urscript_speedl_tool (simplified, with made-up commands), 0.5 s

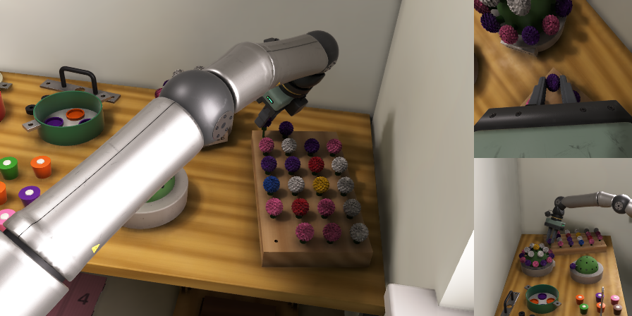R 91 645 951, -34 88 32, 68 0 73, 24. Camera 736, 3 62 78, 100 -4 0

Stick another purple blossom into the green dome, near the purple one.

speedl(in_tool([0.077, -0.061, -0.071, -0.03, -0.23, -0.16]), a=5)
rq_move(211)
